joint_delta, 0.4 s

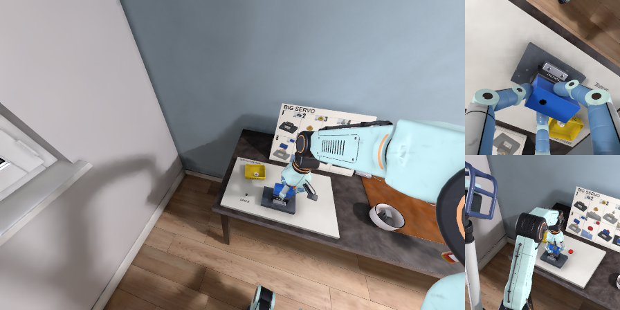R joints -23 18 102 -4 48 -76, 425 191 121, 0 3 -100, -19 98 3, 34, tips 0 -23 145, 22 13 145, -22 13 146. Torso joints 165. Base. Camera 51 246 664, 60 30 -74, 45 -89 0

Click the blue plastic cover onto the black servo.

R501510505499486500485t500523489i468484480m531483480 B500500500
